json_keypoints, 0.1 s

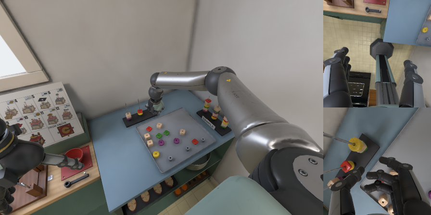R 709 -357 103, 34 -15 -93, -75 -64 -18, 7, tips 0 -40 145, 23 13 147, 0 -15 123, -23 -20 110. L 388 132 365, 0 0 -100, 0 -100 0, 126, tips 0 76 145, 23 -74 147, 0 -74 147, -23 -74 147. Base. Head -32 42. Camera 126 -46 728, 63 -39 -67, -53 -85 0
{"right": {"points": [667.7, -339.5, 214.4, 718.7, -348.6, 105.3, 698.4, -365.7, 100.6], "thumb": [0.0, -39.6, 145.2], "index": [23.0, 13.3, 146.6], "middle": [0.0, -15.0, 123.1], "ring": [-23.0, -20.4, 110.0]}, "left": {"points": [388.7, 132.0, 485.2, 388.5, 59.0, 365.2, 388.4, 205.1, 365.2], "thumb": [0.0, 75.7, 144.9], "index": [23.0, -74.0, 146.6], "middle": [0.0, -74.0, 146.6], "ring": [-23.0, -74.0, 146.6]}, "base": [0.0, 0.0, 0.000], "head": [-0.554, 0.728]}

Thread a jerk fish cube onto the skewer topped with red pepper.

{"right": {"points": [649.3, -324.9, 209.9, 698.0, -340.7, 100.5, 675.3, -354.8, 95.8], "thumb": [0.0, -39.7, 145.1], "index": [23.0, 13.2, 146.6], "middle": [0.0, -15.2, 122.9], "ring": [-23.0, -20.3, 110.3]}, "left": {"points": [389.6, 132.8, 484.7, 389.5, 59.8, 364.7, 389.3, 205.9, 364.8]}}
